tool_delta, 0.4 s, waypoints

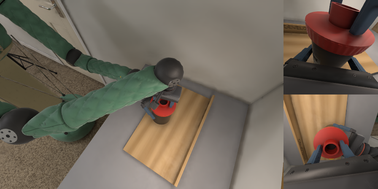R 60 535 250, 0 100 0, -94 1 33, 58. L 57 633 256, 59 37 -71, -77 0 -64, 103. Camera 719, -6 88 48, 100 6 0

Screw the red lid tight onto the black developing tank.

R499499498500500445499 L499500500500500500490
